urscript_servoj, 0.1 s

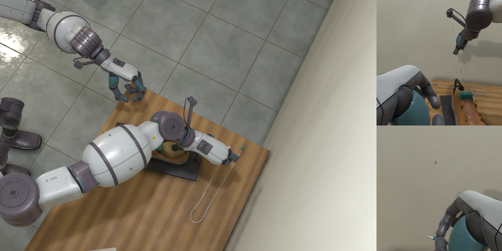R joints 120 24 -99 71 40 -59 106, 1044 -71 231, 42 22 -88, 81 -54 25, 0, tips 25 46 133, 29 66 136, 9 56 79. L joints 43 26 -19 128 23 -65 54, 693 73 148, 32 -57 -76, -95 -15 -28, 3, tips 24 -41 133, 27 -75 135, 8 -55 93. Torso joints 431. Base. Camera 935 -516 1613, -2 35 -94, 98 19 5
servoj([2.0887, 0.4172, -1.7239, 1.2475, 0.6927, -1.0303, 1.8436]) # right
rq_move(255) # right
set_thumb([0.025, 0.046, 0.133]) # right
set_index([0.029, 0.066, 0.136]) # right
set_middle([0.009, 0.056, 0.079]) # right
servoj([0.7439, 0.4570, -0.3246, 2.2311, 0.4059, -1.1405, 0.9350]) # left
rq_move(248) # left
set_thumb([0.024, -0.041, 0.133]) # left
set_index([0.027, -0.075, 0.135]) # left
set_middle([0.008, -0.055, 0.093]) # left
set_torso([0.431])
set_base([0.000, 0.000, 0.0000])

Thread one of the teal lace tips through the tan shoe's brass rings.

servoj([2.1425, 0.5005, -1.7061, 1.3398, 0.7112, -1.0385, 1.7592]) # right
set_thumb([0.026, 0.055, 0.129]) # right
set_index([0.030, 0.057, 0.131]) # right
servoj([0.7450, 0.4566, -0.3251, 2.2314, 0.4042, -1.1424, 0.9354]) # left
set_index([0.027, -0.076, 0.135]) # left
set_middle([0.008, -0.055, 0.094]) # left
set_base([0.000, 0.000, -0.0004])
